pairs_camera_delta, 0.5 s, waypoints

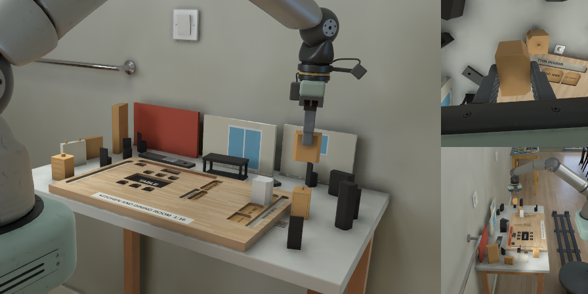R 185 -21 906, -5 97 25, -23 24 -94, 37. Base. Camera 360, 5 -97 -25

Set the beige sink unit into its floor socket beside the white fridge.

position x=-62 y=+2 z=-35 rotation rx=+2.1 ry=-47.0 rz=-12.1 grip=-11 | base forward=+0 left=+0 turn_left=+0.0
